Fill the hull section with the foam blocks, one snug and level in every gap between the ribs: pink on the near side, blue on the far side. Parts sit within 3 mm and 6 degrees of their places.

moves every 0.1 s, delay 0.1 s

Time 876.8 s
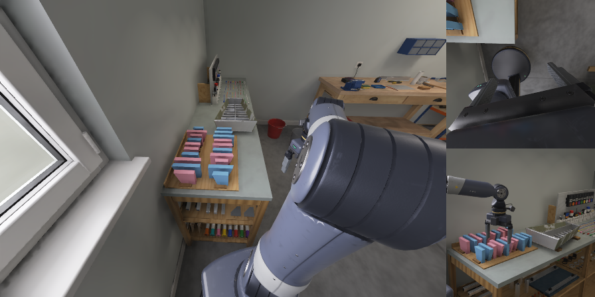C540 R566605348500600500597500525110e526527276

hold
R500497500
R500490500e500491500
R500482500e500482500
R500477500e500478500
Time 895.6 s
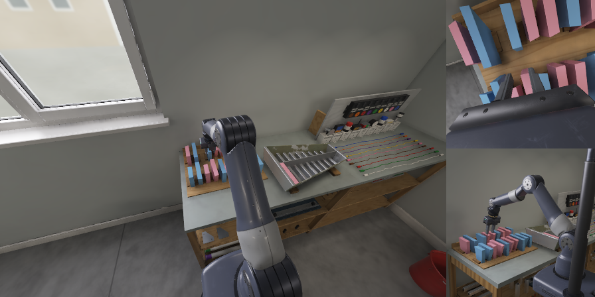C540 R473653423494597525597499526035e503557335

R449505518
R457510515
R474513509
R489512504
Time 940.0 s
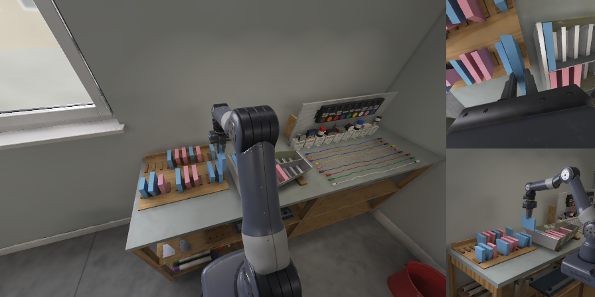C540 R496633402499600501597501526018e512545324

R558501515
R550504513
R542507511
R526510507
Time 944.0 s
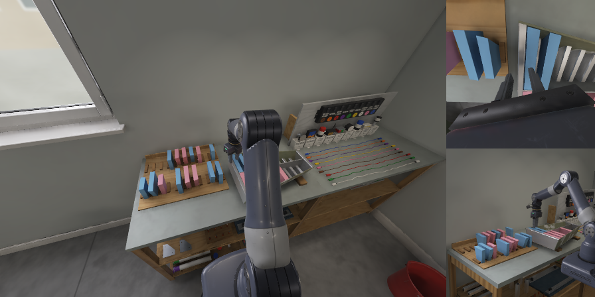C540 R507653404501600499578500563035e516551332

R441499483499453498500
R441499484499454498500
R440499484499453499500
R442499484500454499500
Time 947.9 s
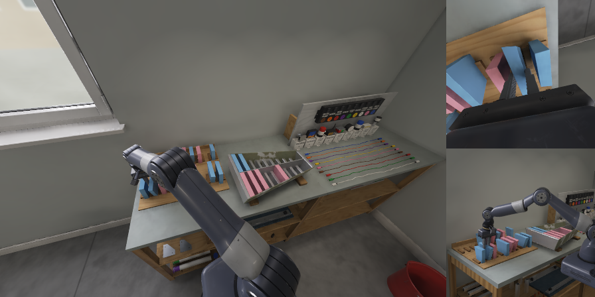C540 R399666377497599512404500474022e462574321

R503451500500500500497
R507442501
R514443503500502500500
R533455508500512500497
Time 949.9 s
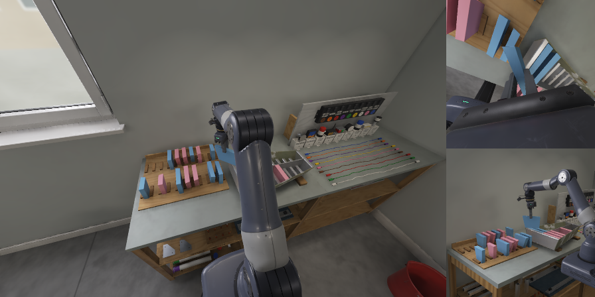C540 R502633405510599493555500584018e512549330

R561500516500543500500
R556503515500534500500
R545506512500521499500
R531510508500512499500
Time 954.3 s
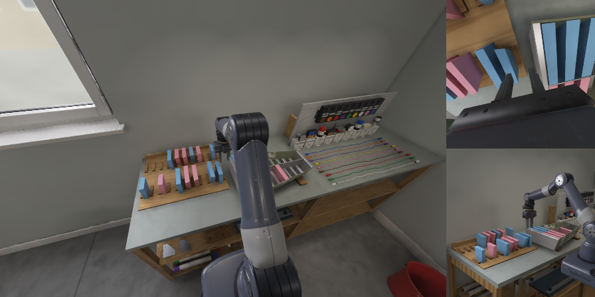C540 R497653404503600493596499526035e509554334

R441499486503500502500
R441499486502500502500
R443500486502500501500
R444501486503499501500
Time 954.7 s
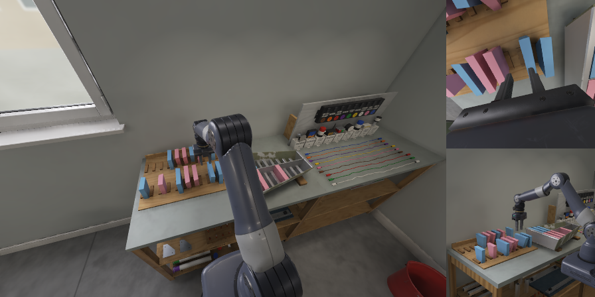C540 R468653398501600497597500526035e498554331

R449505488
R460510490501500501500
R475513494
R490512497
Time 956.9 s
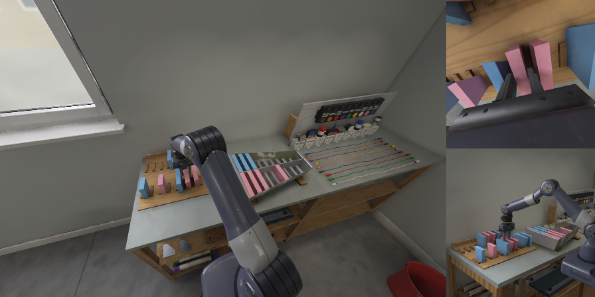C540 R443668393500600501596499527032e483564332

R502498499
R501495499500500500497
R501487499
R501478499500500500497
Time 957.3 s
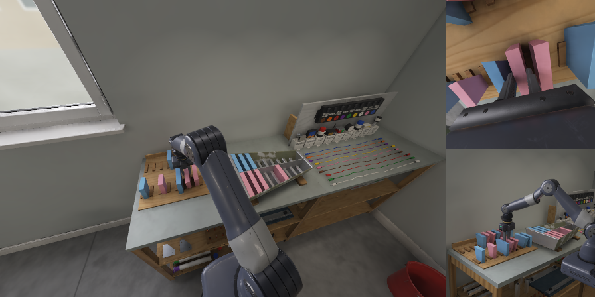C540 R443667393501600501596499527026e483564332

R501464499
R502452499500500500497
R507442499
R516441498500500500497
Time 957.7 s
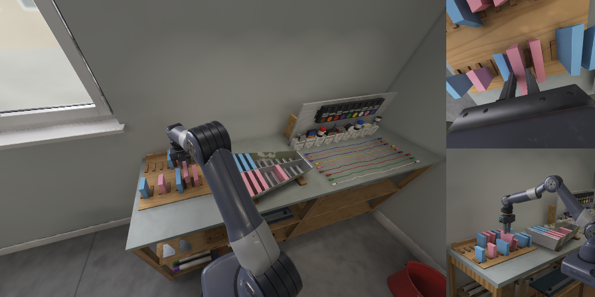C540 R443650392501600501596499527022e486558328

R535455497
R553476495499500500497
R564489494
R566496493
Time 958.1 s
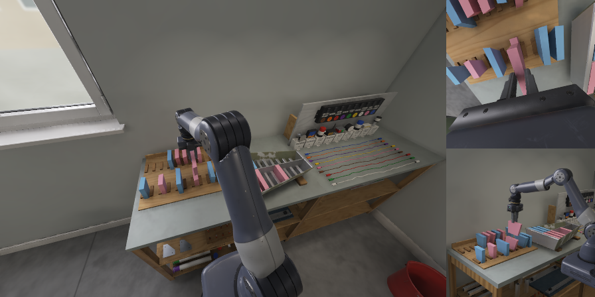C540 R460634391500600501596500527019e496547321

R567499493500500500497
R565500494
R566500494
R565500494
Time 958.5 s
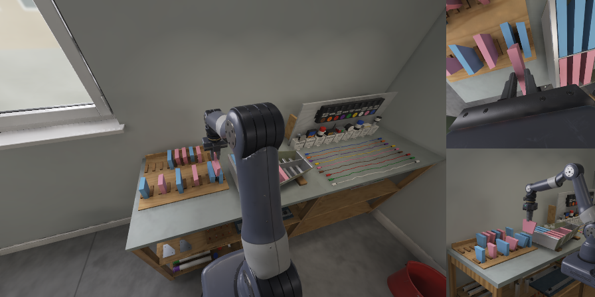C540 R486633389500600500596500527018e510539315

R565500494
R566500494
R565499494
R566499494500501500500
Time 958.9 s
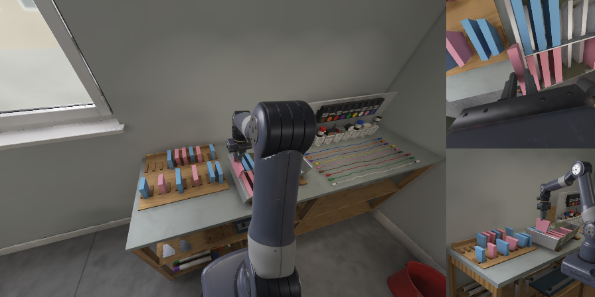C540 R518633386500600500596500527018e520536310

R565500494
R565500495
R558503495
R550507496
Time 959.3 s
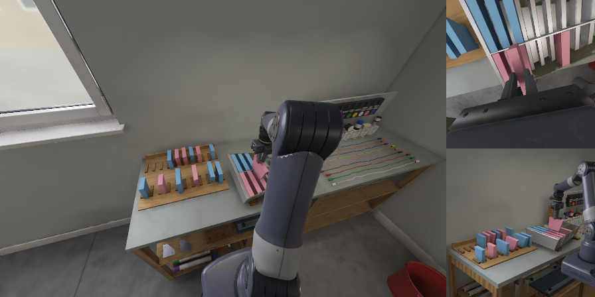C540 R546634383499600500597501526018e530535309

R532510498
R517512499
R506508499
hold
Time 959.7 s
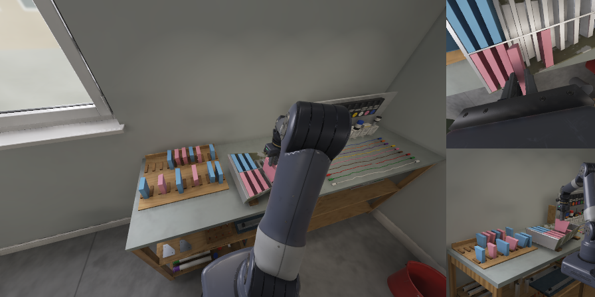C540 R558638382499600500597501526018e536537311

hold
hold
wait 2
R498500500
hold
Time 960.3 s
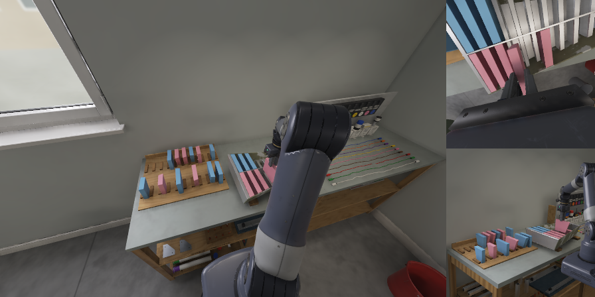C540 R558638382499600500597500526018e536537311

hold
hold
R500507499
R499515500
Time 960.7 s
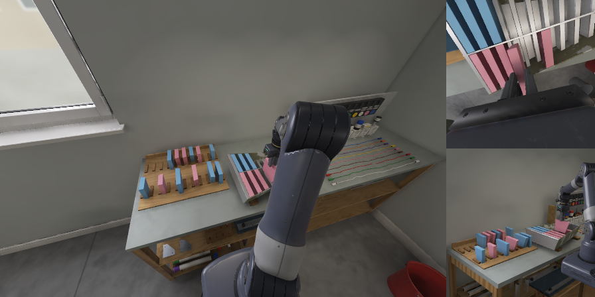C540 R558639382500600500597500526018e536537312

R499523500
R499528501501499499500
R499532501
R499532502500500500500
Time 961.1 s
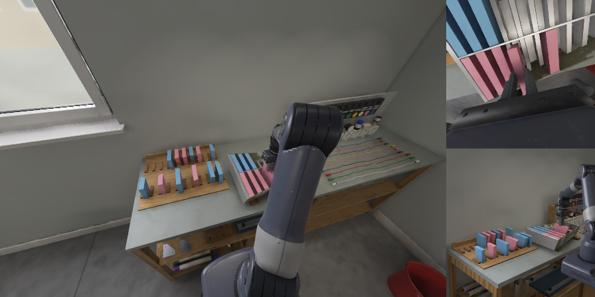C540 R557650383500600501596499527018e537540316

R499527503
R499521503
R499514501
R499508500500500500513
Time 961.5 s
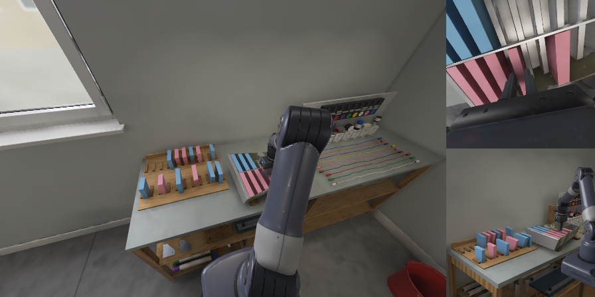C540 R557661384500600500596500527018e539545323

R500503500
hold
hold
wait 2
R500491499
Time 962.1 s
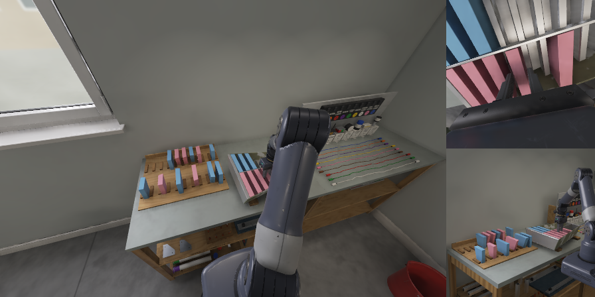C540 R557662384500600500596500527031e539546324

R497482499500500500504
R484478500
R467480502
R451487504
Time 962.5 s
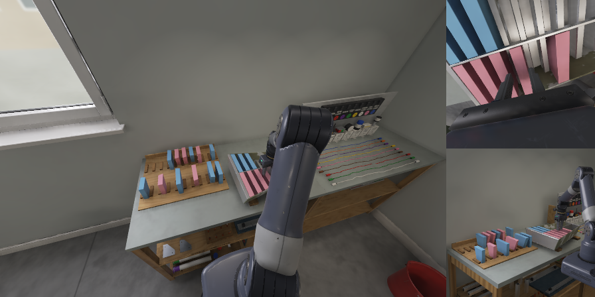C540 R554656384500600500596500527035e537543321

R442495506
R437498507
R438499506
R438500505
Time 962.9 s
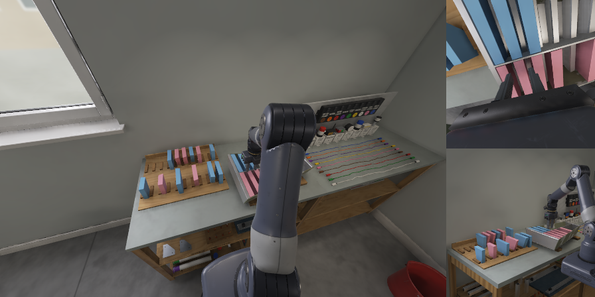C540 R530653387501600500596499527035e526541320

R437500506
R438500506
R437500506
R438499506
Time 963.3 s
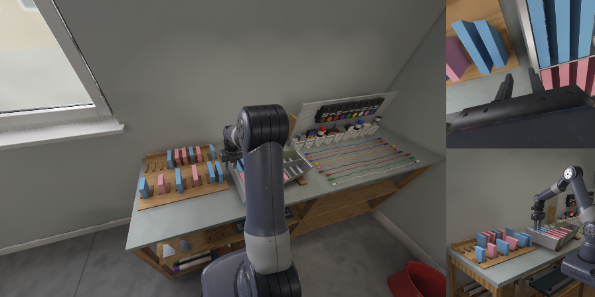C540 R502653390501600500596499526035e514544323

R438499506
R438500506
R441501506
R447505505
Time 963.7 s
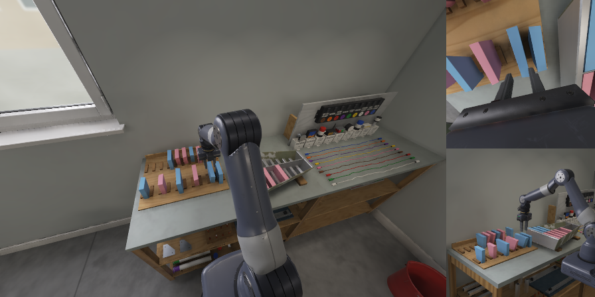C540 R474653393501600500596499526035e501549326

R456509504
R472512503
R489512501
R497507500
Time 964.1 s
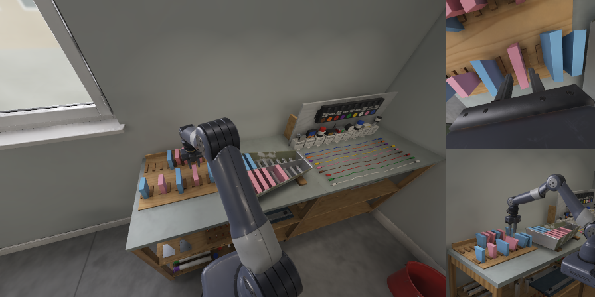C540 R455657395501600500596499526035e491557330

R500502499
hold
hold
hold
hold
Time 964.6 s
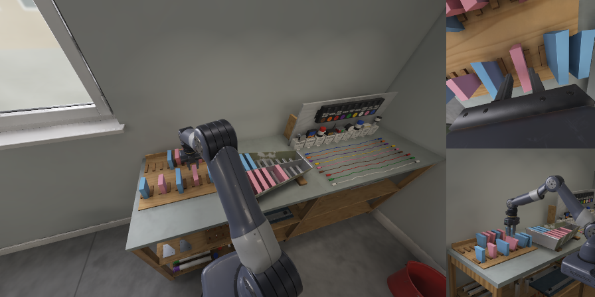C540 R454659395500600501596500526035e490558331

R502499499
R503498499
hold
hold
hold
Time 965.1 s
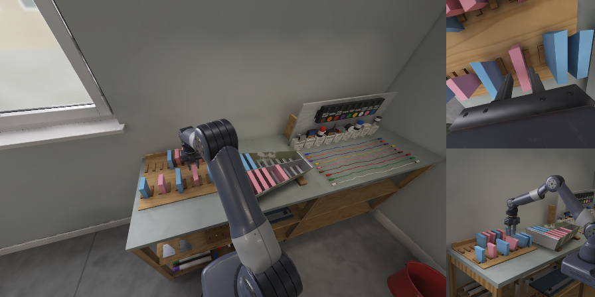C540 R455659396500600501596500526035e490558330

R500509499
R500518500500500500497
R501520500
R501518499500500500497
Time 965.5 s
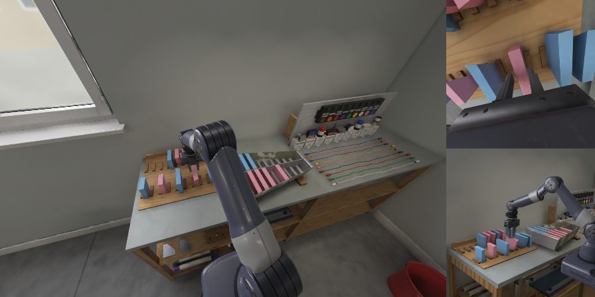C540 R454664396500600500596500526032e490560332

R501510499
R501503499501500500497
hold
R501499499500500500497
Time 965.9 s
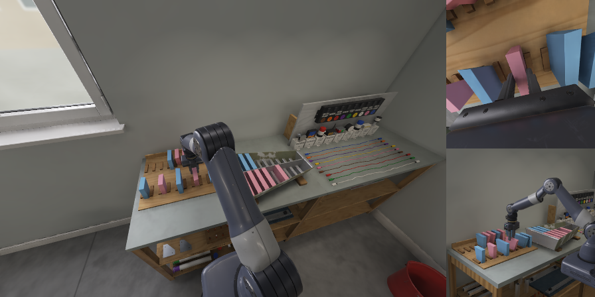C540 R454668396500600501596499526026e489562333

R501499499
R501499499500500500497
R501498499
R501495499500500500497
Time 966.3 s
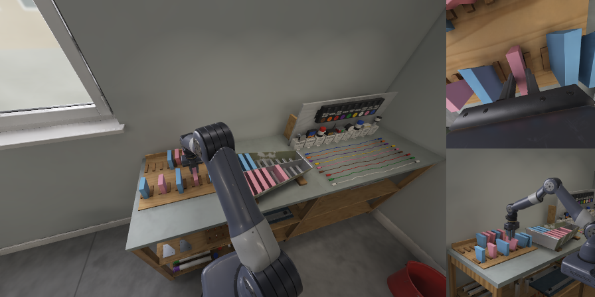C540 R454668396501600501596499526022e489562333

R501488499
R501479499500500501497
R501465499
R502452499500500500500
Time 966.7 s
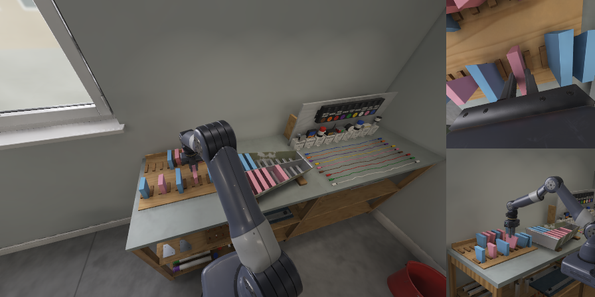C540 R454661395500600501596500526019e490559332

R506442499500500500497
R514443498
R533456497
R552473495
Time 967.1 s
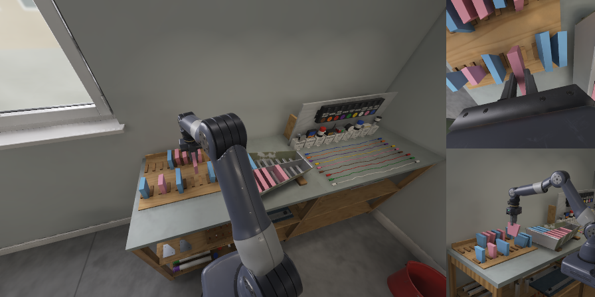C540 R459638395500600501596500527018e495551325

R562488494
R565496494
R567500494
R566500494
